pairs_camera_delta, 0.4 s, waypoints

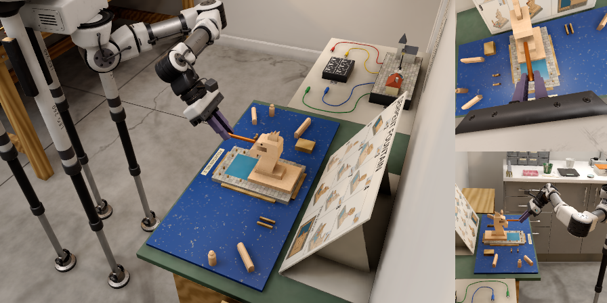R -1 -49 1089, 62 73 27, -43 61 -67, 13. Base. Camera 807, -5 -75 -66

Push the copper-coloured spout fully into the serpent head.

position x=+15 y=+5 z=-7 grip=-3 | base forward=+0 left=+0 turn_left=+0.0
